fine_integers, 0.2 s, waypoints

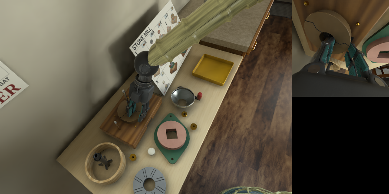R 803 -20 89, 5 41 -91, -99 -12 -11, 41. Camera 525 183 675, 41 -41 -82, -80 -58 -12
80345,-2038,8926,-20891,18137,3375,4059

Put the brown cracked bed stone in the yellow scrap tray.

80264,-2029,9127,-20905,18136,3400,2783
